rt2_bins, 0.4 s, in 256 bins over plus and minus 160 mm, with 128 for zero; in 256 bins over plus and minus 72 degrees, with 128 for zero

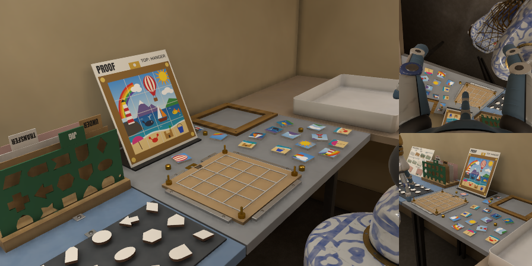R 139 -293 1071, 0 0 -100, 0 100 0, 142, tips 0 -82 147, 71 41 147, -71 41 147. Base. Camera -93 624 1321, 71 -60 -37, -66 -75 -6

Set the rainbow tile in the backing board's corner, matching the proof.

0 128 128 128 128 128 128 0 128 128 128 128 128 128 128 128 128 133 120 128
